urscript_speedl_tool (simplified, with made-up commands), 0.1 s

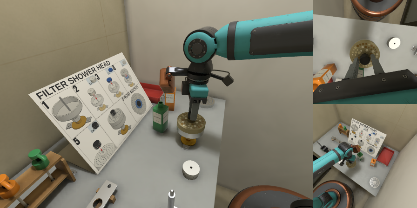R 122 321 423, 0 100 -1, -8 -1 -100, 35. Camera 458, -1 56 83, 100 1 0

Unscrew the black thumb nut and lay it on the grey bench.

speedl(in_tool([-0.004, -0.001, -0.002, -0.03, 0.01, 2.09]), a=5)
rq_move(173)
